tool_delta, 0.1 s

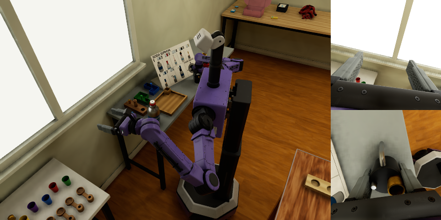R 226 1222 1713, -1 100 0, 75 1 -67, 58. L -284 711 726, -91 7 40, 40 2 92, 94. Base. Camera 1253, -3 68 73, 100 5 0

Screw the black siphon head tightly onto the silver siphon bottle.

R500500490500500500490 B500500500
